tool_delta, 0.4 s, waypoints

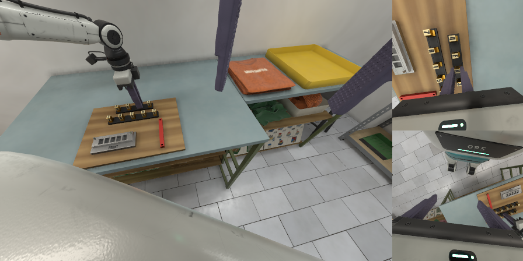R 100 97 138, 0 100 0, -95 0 31, 128. L -252 389 446, 0 100 1, -21 0 98, 16. Base. Camera 430, 0 80 61, 100 0 0

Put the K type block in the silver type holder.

L506493465500500500484 B500500500
